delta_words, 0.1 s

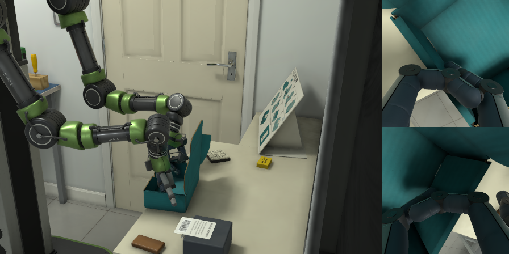R -64 741 1177, 25 92 -29, 37 -37 -85, 31, tips 0 -19 147, 12 -22 98, -12 78 145. L -35 748 1368, 25 95 -21, -79 8 -61, 0, tips 0 6 143, 12 17 85, -12 -12 146. Base. Camera 1563, 0 39 92, 100 -1 0

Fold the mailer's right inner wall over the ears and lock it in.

R down 3 near 2 tipaway 0 open 21t500483503i500500500m500509496 L left 1 down 13 away 2 tipaway 1 tipleft 1t500476484i500498513m500517492 B500500500
